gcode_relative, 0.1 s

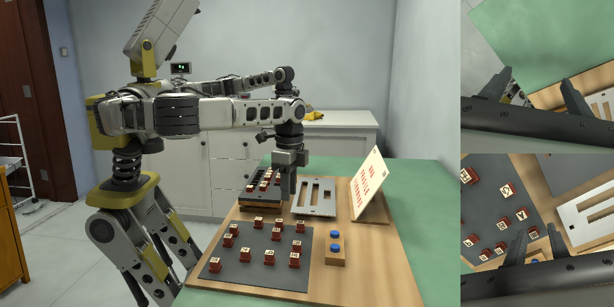R 486 -200 104, -1 1 -100, 33 94 0, 33. L 455 323 153, 0 0 -100, 70 -71 0, 80. Base. Camera 505 -1027 448, -19 94 -28, 98 18 -5

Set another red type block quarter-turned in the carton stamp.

T1 G91 G1 X8.3 Y-7.7 Z-9.5 A-0.2 B0.1 C3.6 S33.2
